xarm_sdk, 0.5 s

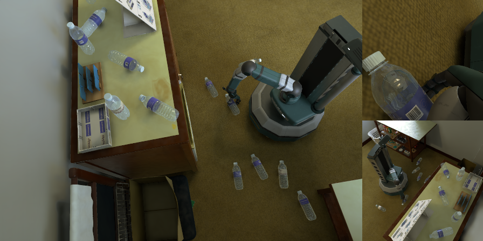R 333 -257 41, 42 22 -88, -91 7 -41, 75, tips 15 2 124, 21 92 125, 4 92 125. Base. Camera 922 437 2001, -5 -36 -93, -90 43 -12
arm.set_servo_cartesian([333.2, -257.5, 41.4, -155.0, 13.4, -88.2])
arm.set_gripper_position(664)
arm.move_thumb(15.2, 1.7, 124.1)
arm.move_index(21.1, 91.8, 125.3)
arm.move_middle(4.2, 91.8, 125.2)
base.move(0.0, 0.0, 0.0)

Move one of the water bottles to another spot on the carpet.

arm.set_servo_cartesian([347.1, -245.9, 33.8, -155.9, 13.5, -87.3])
arm.set_gripper_position(663)
arm.move_thumb(15.4, 1.6, 124.0)
arm.move_index(21.1, 91.3, 124.8)
arm.move_middle(4.2, 92.0, 125.2)
base.move(-0.1, 0.0, -0.1)
